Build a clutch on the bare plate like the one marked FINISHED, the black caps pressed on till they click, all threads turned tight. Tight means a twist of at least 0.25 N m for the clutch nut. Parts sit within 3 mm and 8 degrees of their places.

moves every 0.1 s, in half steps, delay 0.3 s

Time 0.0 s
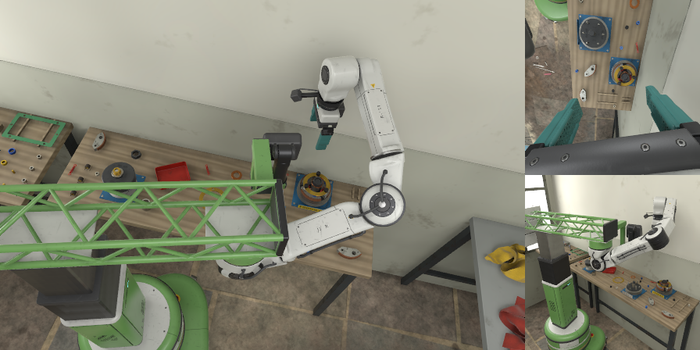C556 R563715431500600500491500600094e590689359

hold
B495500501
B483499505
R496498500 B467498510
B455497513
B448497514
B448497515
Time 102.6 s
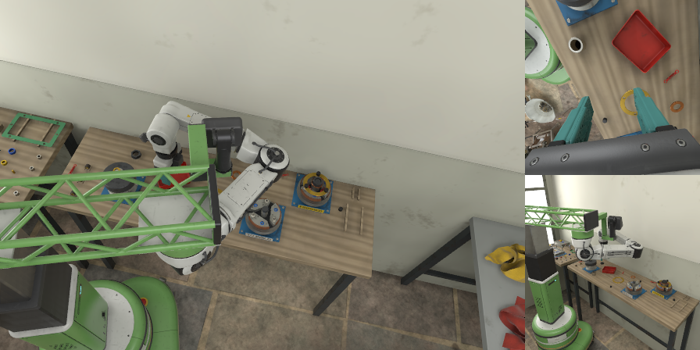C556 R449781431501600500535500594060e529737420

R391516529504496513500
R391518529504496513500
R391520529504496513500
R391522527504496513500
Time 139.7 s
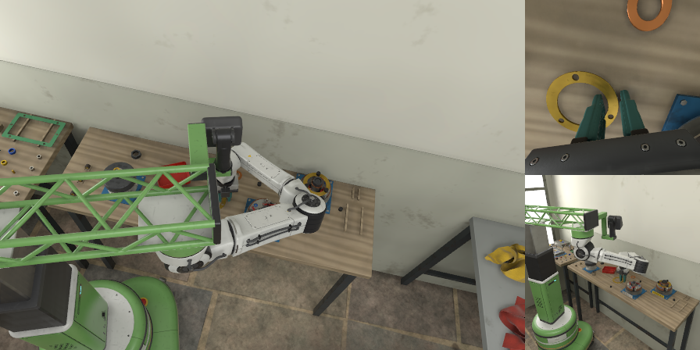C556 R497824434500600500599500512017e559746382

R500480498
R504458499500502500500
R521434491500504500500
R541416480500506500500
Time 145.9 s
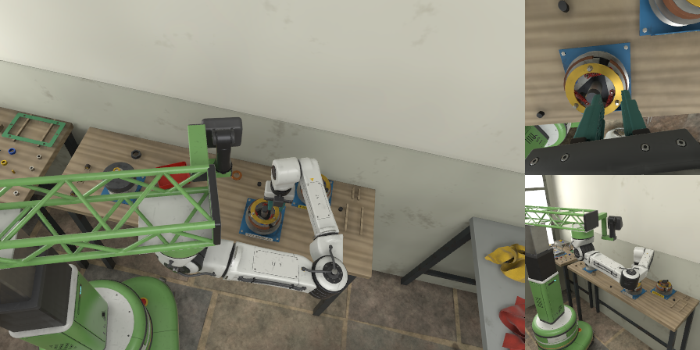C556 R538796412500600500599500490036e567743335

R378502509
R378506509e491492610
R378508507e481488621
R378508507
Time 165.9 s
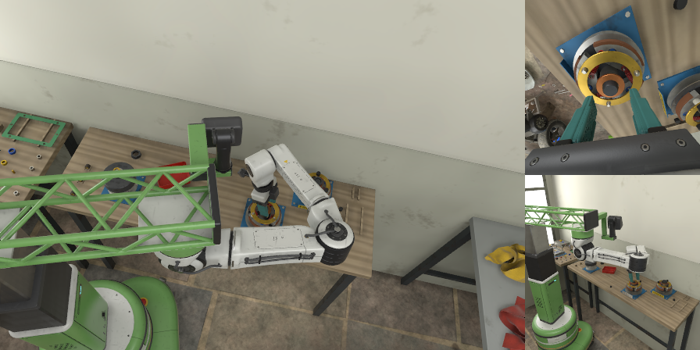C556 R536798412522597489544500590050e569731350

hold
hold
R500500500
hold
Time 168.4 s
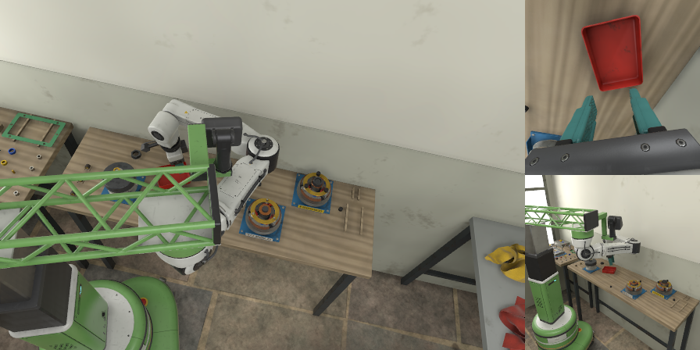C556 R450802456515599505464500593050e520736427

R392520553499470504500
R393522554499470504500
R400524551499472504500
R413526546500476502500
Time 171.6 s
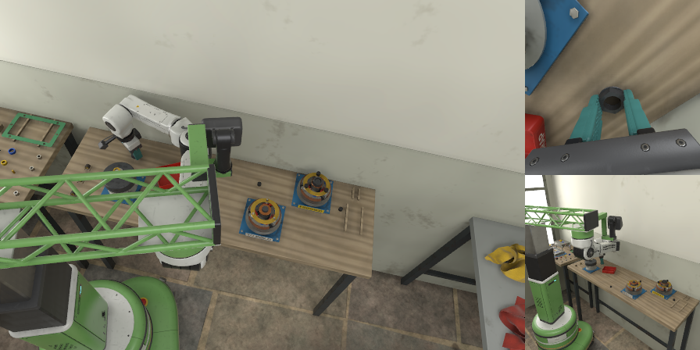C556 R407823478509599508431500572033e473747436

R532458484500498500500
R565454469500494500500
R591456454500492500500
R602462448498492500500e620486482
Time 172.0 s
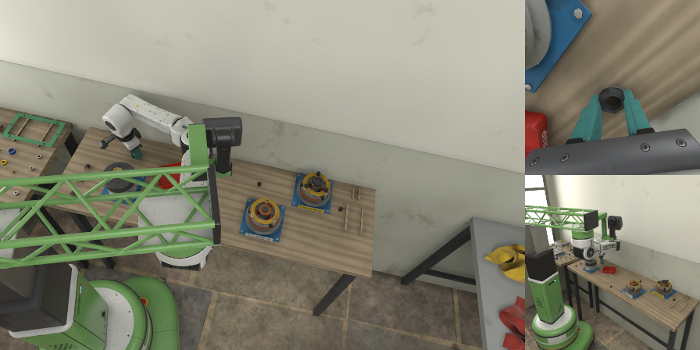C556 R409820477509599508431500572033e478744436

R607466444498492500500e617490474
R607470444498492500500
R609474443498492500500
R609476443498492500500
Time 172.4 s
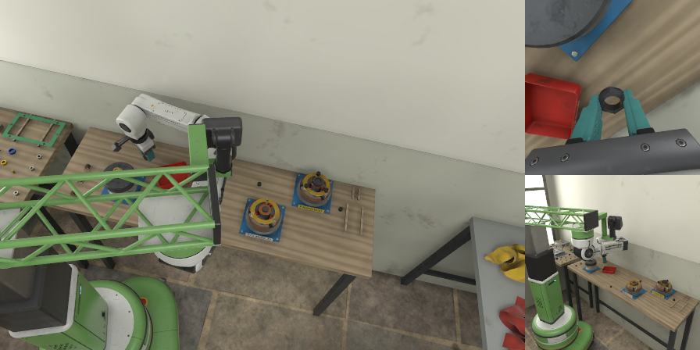C556 R427811468508599509427500568033e502741433

R609478443498492498500
R609478445498492498500
R609478445498490500500
R609480443500490500500
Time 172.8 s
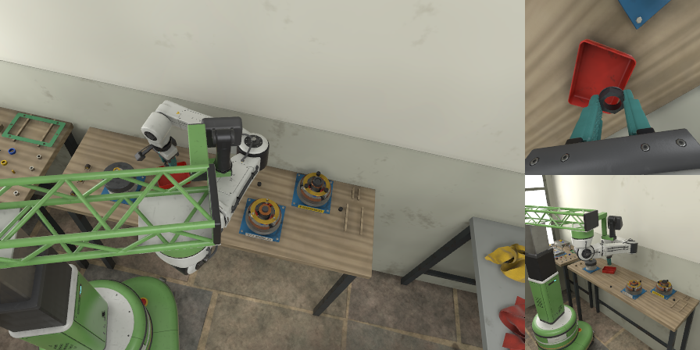C556 R453805455507599509422500563033e526736423

R609482443500492500500e597484402
R609484445498492500500e587488395
R609484445498492500500
R609486443500492500500
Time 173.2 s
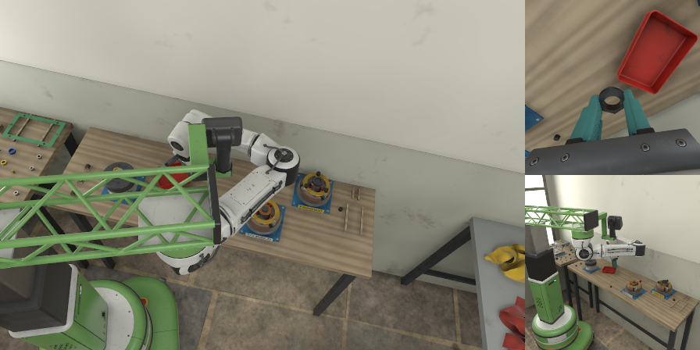C556 R473801445507599510419500558033e547732405

R609486443500492500500
R609486445500492500500
R607490444498492498500
R609492445500492498500
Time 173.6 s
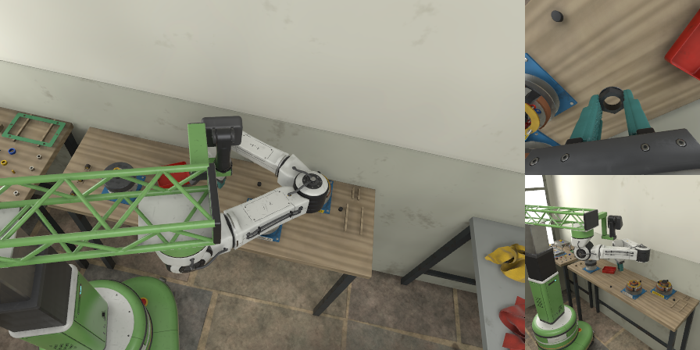C556 R496798433506599510415500553033e563728379

R605496444500492500500e517488363
R600498447500492500500
R581504459498494500500
R557510472498496500500
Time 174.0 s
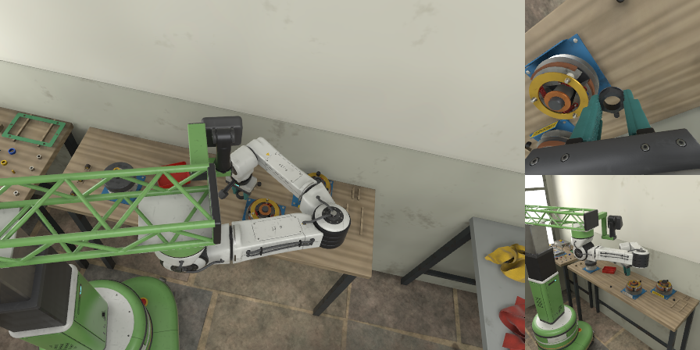C556 R518796421506599511412500548033e569723350

R531512484500496500500
R513506494
hold
hold
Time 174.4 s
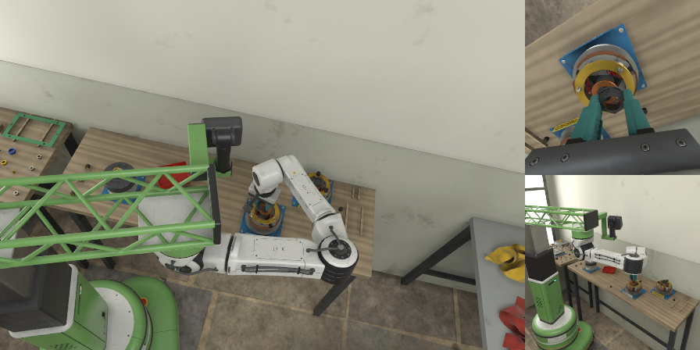C556 R534798413505599510410500544033e569723336

hold
R498500500
R498502502500500498500
R498506502
R500508500
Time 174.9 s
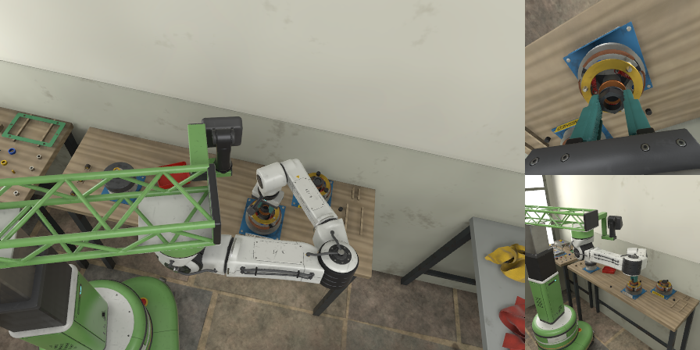C556 R534798413505599510410500544033e569723335

R500510500
R500510500
R498508500
R498504500
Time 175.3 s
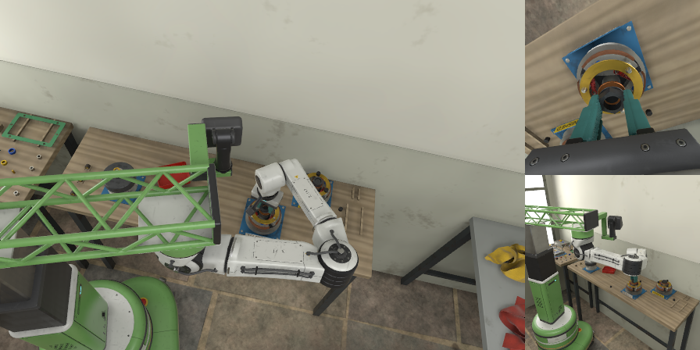C556 R534800413506599510410501544033e569724336

R500500500
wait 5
R498500500500524500500
R498500500500550500500
R498500500500570500500
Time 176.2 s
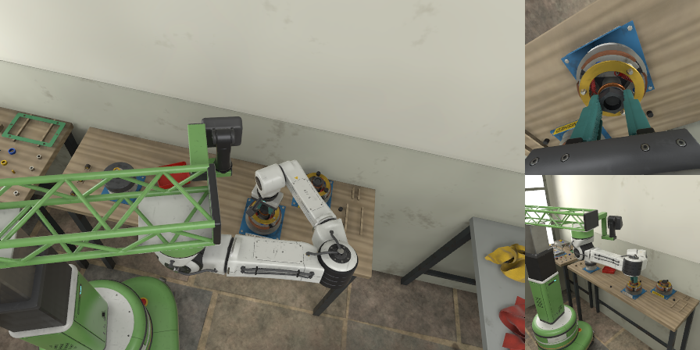C556 R534801413506599510410501544033e569724336

R498500500500580500500
R498500500500586500500
R498500500500586500500e501522518
R498500500500576500500
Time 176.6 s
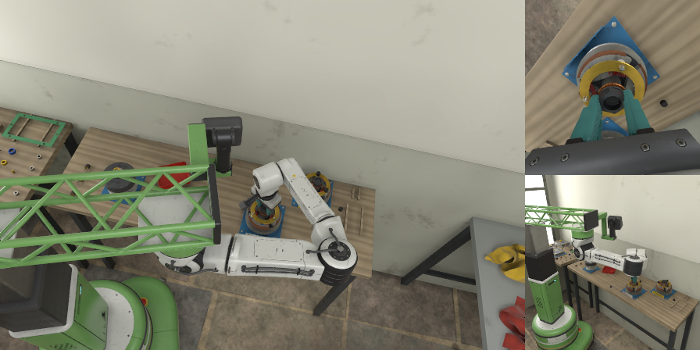C556 R534801413511599506444501583033e569726339

R498500500500562500500
R498500500500536500500
R498500500500514500500
hold
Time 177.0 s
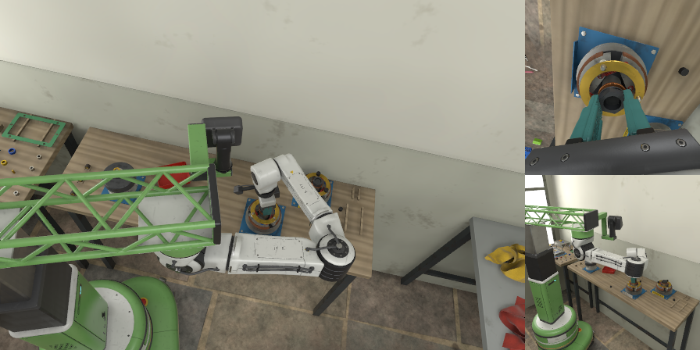C556 R534801413512599501487501599033e569729342

hold
R498500500500500500513
hold
hold
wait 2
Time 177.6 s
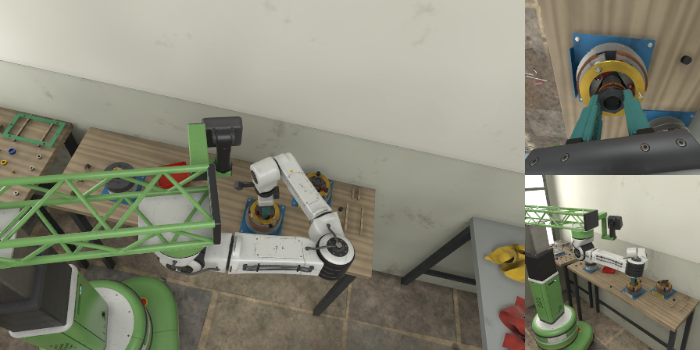C556 R534801413512599500493501600033e569730343

hold
hold
R500498500499500504500
R500498500499500510500
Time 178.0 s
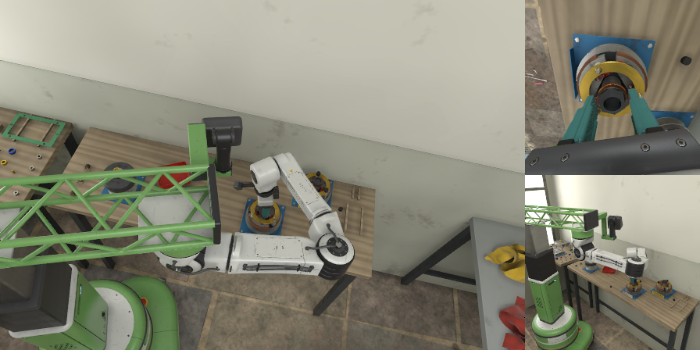C556 R534801413512599500493501600046e569730343

R500500500500500512500
R498500500500500512500
R498498500500500512500
R500498500499500510500
R500500500499500506500
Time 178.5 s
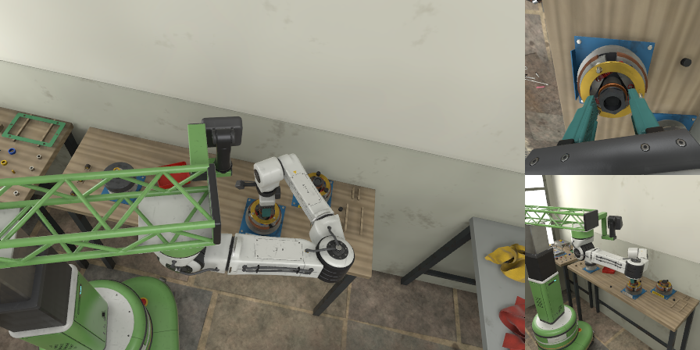C556 R534801413506600500493500600046e569731340

hold
hold
hold
R498500500500500500474
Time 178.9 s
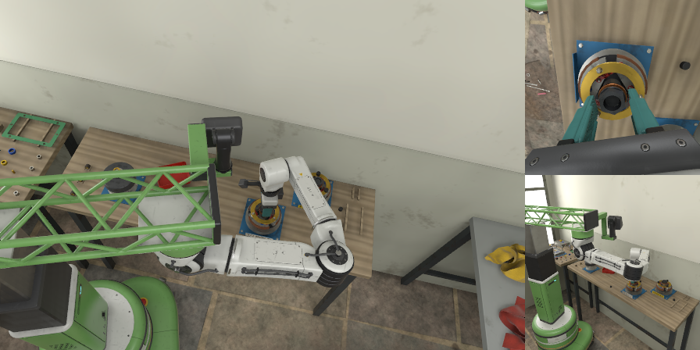C556 R534801413500600500493500600046e569732339

hold
hold
hold
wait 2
R500498500500522500500
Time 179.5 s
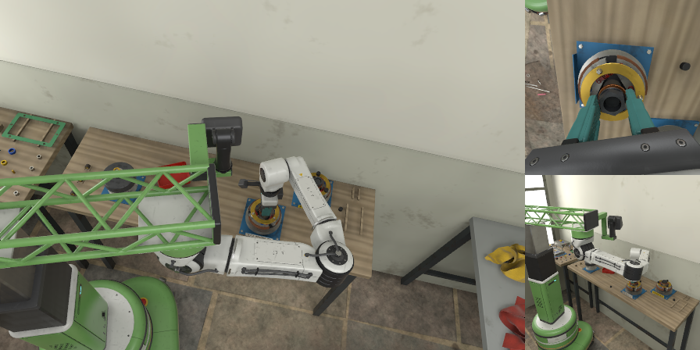C556 R534801413500600499493501600034e569732339

R500498500500564500500
R500500500500594500500e497524495
R500500500500604498500
R500500500500606498500
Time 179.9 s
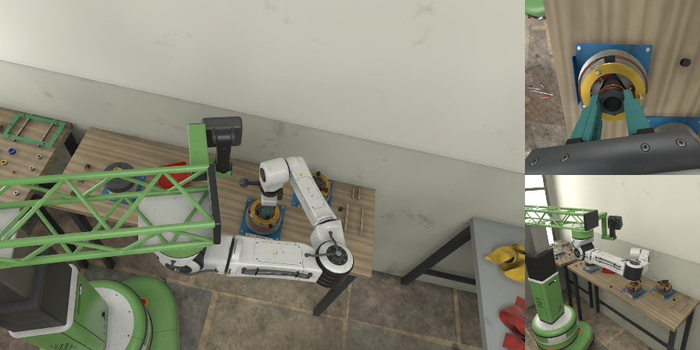C556 R534801413500600500513501599033e569733339

R500500500500606500500
R500500500500606500500
R500500498498606500500
R500500498498606500500e496524499
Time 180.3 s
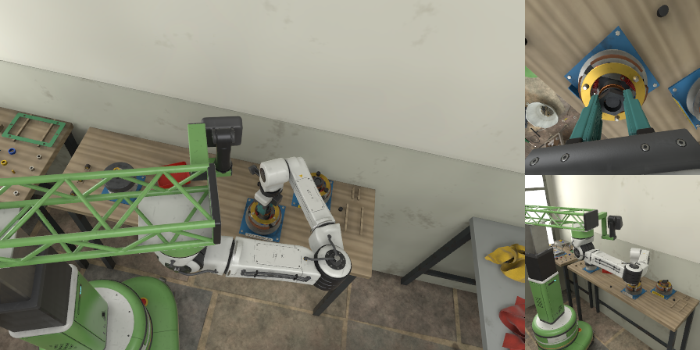C556 R534801413500600500578500563033e568738338

R498500498498606500500
R498500498498606500500
R498498498498606500500e494528501
R498498498498606500500
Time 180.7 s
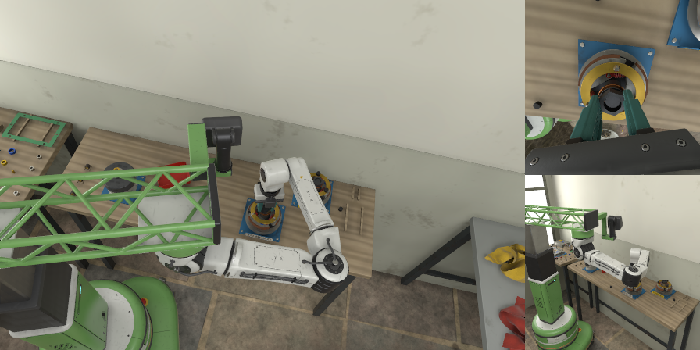C556 R534801413500600500600500492033e567742337

R496498497498606500500
R496498499498606500500
R496498499498606502500
R496498499498604502500e499502504
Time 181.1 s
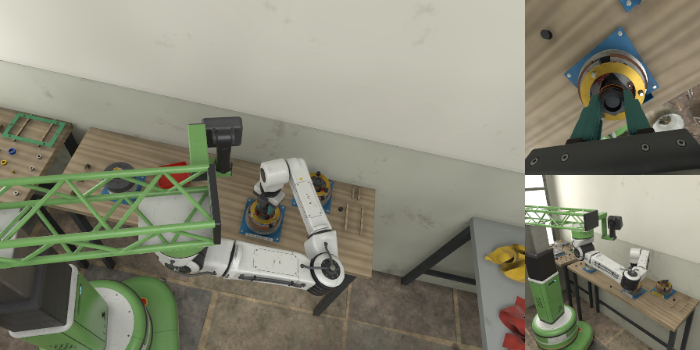C556 R534801413500600500566500425033e566748337

R496498499498604502500
R496500499498606502500e497508504
R496500499498606502500e504490503
R496500501500606502500
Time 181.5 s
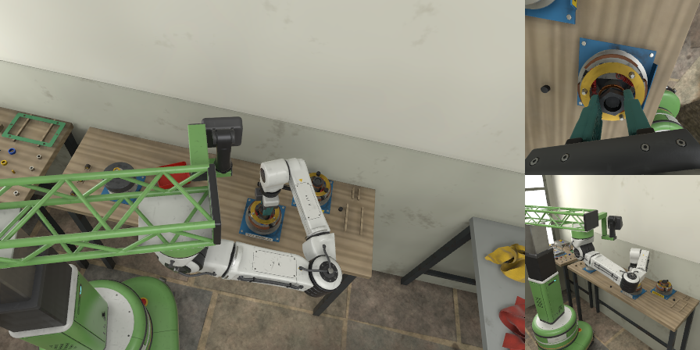C556 R534801413500600500497500400033e565750336

R496500501500606502500
R496498501500582502500
R496498501500542502500
hold
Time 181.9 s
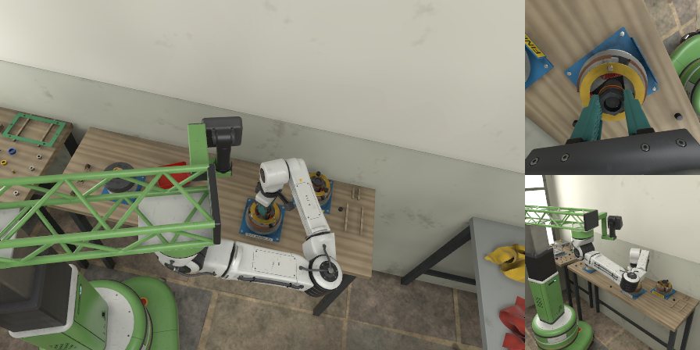C556 R534801413501600500428500430033e565751337

hold
hold
R500500500500500500500
hold
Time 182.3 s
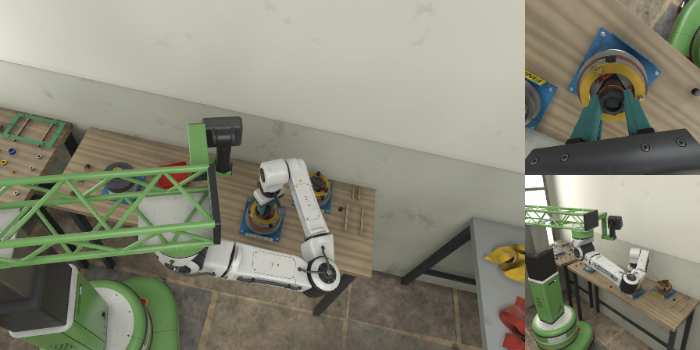C556 R534801413501600500416500445033e564753337

hold
hold
R500500500500500500513
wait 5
R498498502500480502500e508474503
R498498502500436502500e516446502
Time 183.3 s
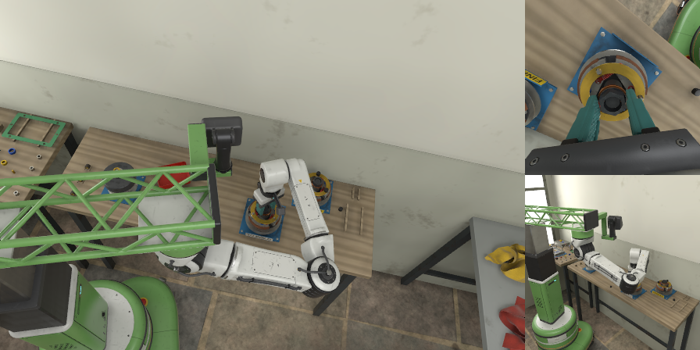C556 R534801413501600500416500445046e564753336

R498498502500398500500
R498498500500382500500
R498498500500378500500
R500500500500378500500
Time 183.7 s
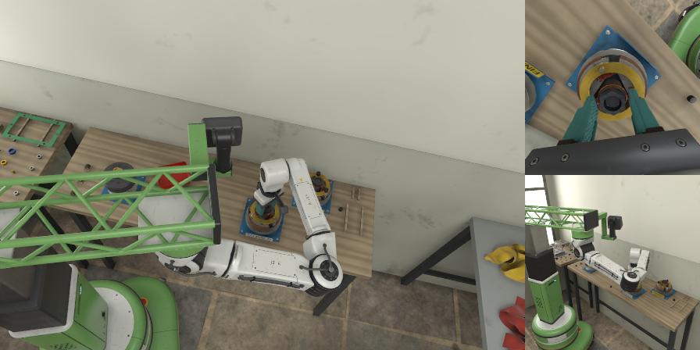C556 R534801413500600500436500423046e567745337

R500500500500380502500
R500500500500380502500
R500498500502378500500
R498498500502378500500e502484498
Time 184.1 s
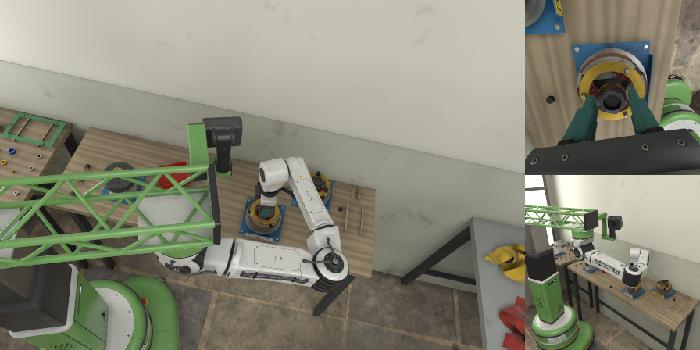C556 R534801413500600499517499402046e568738338

R500500500500380500500
R500500500500380500500
R500498500500378500500
R500498500500378500500
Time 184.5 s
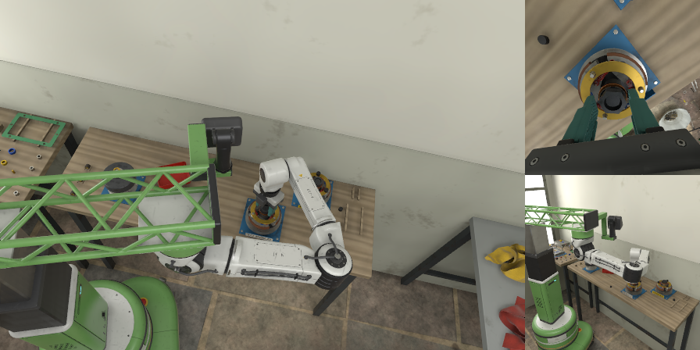C556 R534801413500600500587500450046e568734339

R500500500500380502500
R500500500500380502500
R500500500500378500500
R500500500502378500500e500490500
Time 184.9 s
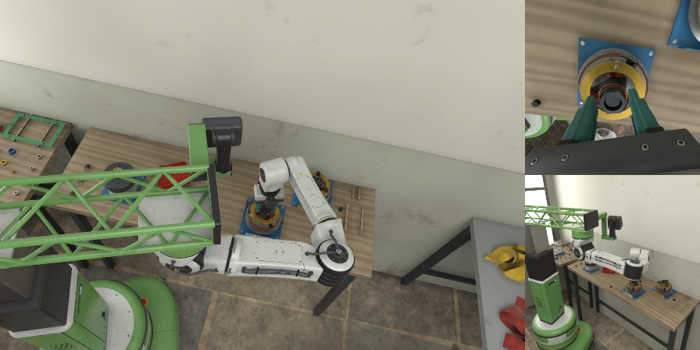C556 R534801413500600500594500534046e569729340

R500498500500380500500
R498498500500380500500
R498498500500378500500
R500500498500378502500
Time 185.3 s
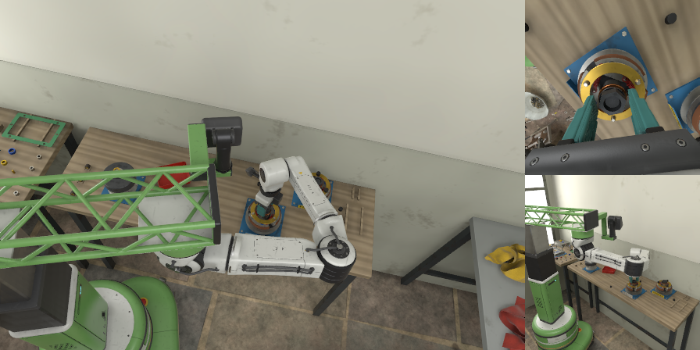C556 R534801413500600500524500597046e569727340

R500500500500380502500
R500500500500380500500
R500500500500396500500
R500498500500440500500
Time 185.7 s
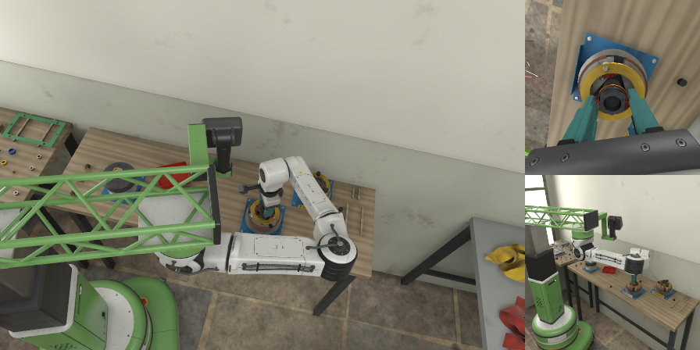C556 R534801413500600500450500587046e569723341

hold
hold
hold
R498500500500500500474
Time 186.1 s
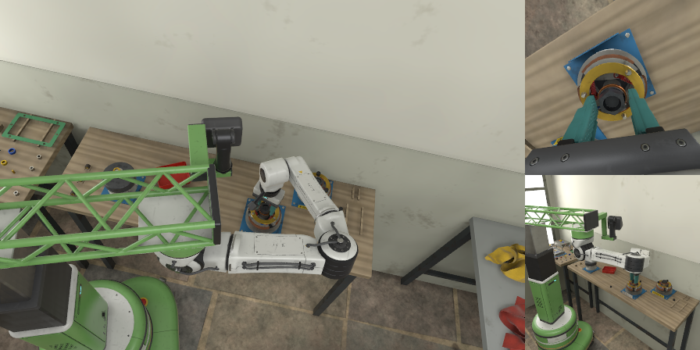C556 R534801413500600500410500544046e569722341

hold
R500500500
hold
hold
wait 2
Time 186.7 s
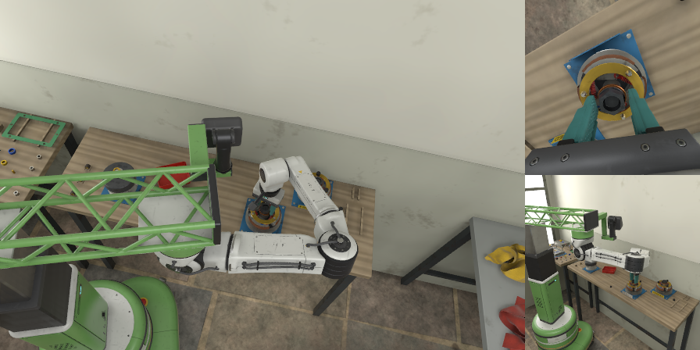C556 R534801413500600500410500544039e569722341

hold
R498500500500518500500
R498500500500558500500e501514496
R498500500500594500500
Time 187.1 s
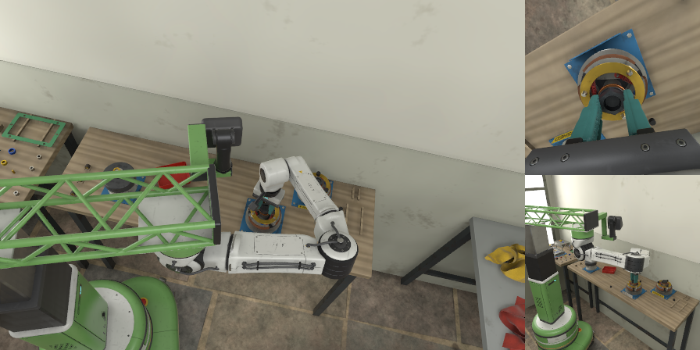C556 R534801413500600499410500544033e569722341

R498500500500610500500
R498500500500612500500
R498500500500612500500
R498500500500614500500
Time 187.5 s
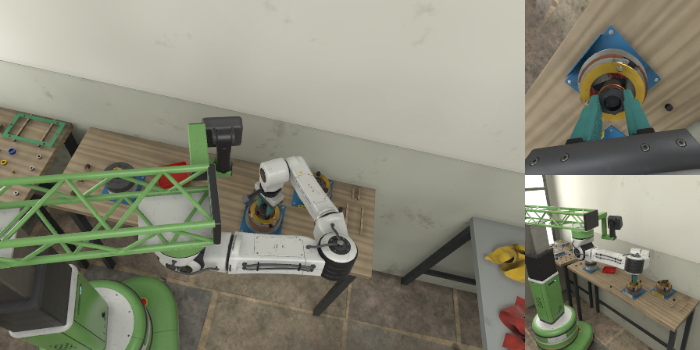C556 R534801413500600500457500590033e569724341

R498500500500614500500
R498500500500614500500
R498500500500612500500e498520498
R498500500498612500500
